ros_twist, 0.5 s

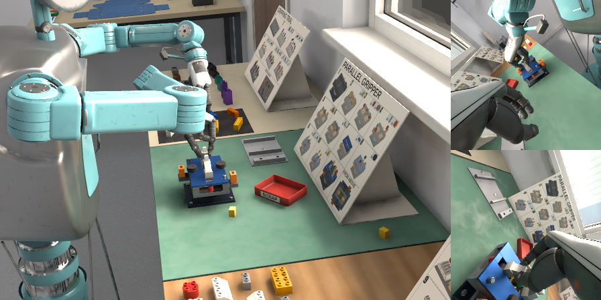R 428 60 106, 5 -37 -93, 100 -1 6, 3, tips 15 33 124, 16 57 126, 7 45 63. L 450 302 132, 0 1 -100, -19 98 1, 20, tips 15 -29 124, 24 -64 126, 6 -65 125. Base. Camera 301 -1359 773, 11 90 -42, 99 -15 -6

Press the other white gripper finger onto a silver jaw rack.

right_twist: {linear: {x: -0.001, y: 0.000, z: 0.005}, angular: {x: 0.00, y: 0.00, z: 0.00}}
right_gripper: {position: 0.003}
right_thumb: {thumb_x: -0.005, thumb_y: -0.063, thumb_z: 0.027}
right_index: {index_x: -0.010, index_y: 0.064, index_z: 0.032}
right_middle: {middle_x: 0.000, middle_y: 0.000, middle_z: 0.000}
left_twist: {linear: {x: 0.000, y: 0.000, z: 0.000}, angular: {x: 0.00, y: 0.00, z: 0.00}}
left_gripper: {position: 0.021}
left_thumb: {thumb_x: 0.000, thumb_y: 0.000, thumb_z: 0.000}
left_index: {index_x: 0.000, index_y: 0.000, index_z: 0.000}
left_middle: {middle_x: 0.000, middle_y: 0.000, middle_z: 0.000}
cmd_vel: {linear: {x: 0.000, y: 0.000}, angular: {z: 0.000}}
